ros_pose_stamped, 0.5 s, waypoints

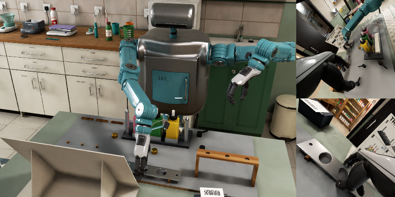R 718 -1 37, 0 0 -100, 100 -1 0, 48, tips 15 15 124, 23 78 125, 6 78 125. L 465 330 254, 0 0 -100, -70 71 0, 43, tips 15 -18 124, 24 -76 125, 6 -76 125. Base. Camera 1622 247 834, -86 -21 -46, -24 97 0
right_pose: {position: {x: 0.7179, y: -0.0008, z: 0.0368}, orientation: {x: 0.712, y: 0.702, z: -0.001, w: 0.002}}
right_gripper: {position: 0.0477}
right_thumb: {thumb_x: 0.0149, thumb_y: 0.0154, thumb_z: 0.1242}
right_index: {index_x: 0.0232, index_y: 0.0781, index_z: 0.1251}
right_middle: {middle_x: 0.0059, middle_y: 0.0781, middle_z: 0.1250}
left_pose: {position: {x: 0.4654, y: 0.3297, z: 0.2537}, orientation: {x: 0.380, y: -0.925, z: 0.002, w: 0.001}}
left_gripper: {position: 0.0431}
left_thumb: {thumb_x: 0.0150, thumb_y: -0.0176, thumb_z: 0.1245}
left_index: {index_x: 0.0240, index_y: -0.0757, index_z: 0.1255}
left_middle: {middle_x: 0.0061, middle_y: -0.0756, middle_z: 0.1252}
base: {forward: 0.0000, left: 0.0000, turn_left: 0.000}

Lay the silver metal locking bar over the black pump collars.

right_pose: {position: {x: 0.6965, y: -0.0007, z: 0.0962}, orientation: {x: 0.709, y: 0.705, z: 0.003, w: -0.001}}
right_gripper: {position: 0.0330}
right_thumb: {thumb_x: 0.0159, thumb_y: 0.0349, thumb_z: 0.1214}
right_index: {index_x: 0.0226, index_y: 0.0689, index_z: 0.1245}
right_middle: {middle_x: 0.0065, middle_y: 0.0670, middle_z: 0.1235}
left_pose: {position: {x: 0.4647, y: 0.3291, z: 0.2540}, orientation: {x: 0.377, y: -0.926, z: 0.001, w: 0.003}}
left_gripper: {position: 0.0427}
left_thumb: {thumb_x: 0.0149, thumb_y: -0.0177, thumb_z: 0.1245}
left_index: {index_x: 0.0240, index_y: -0.0761, index_z: 0.1254}
left_middle: {middle_x: 0.0062, middle_y: -0.0755, middle_z: 0.1252}
base: {forward: -0.0002, left: 0.0003, turn_left: 0.000}
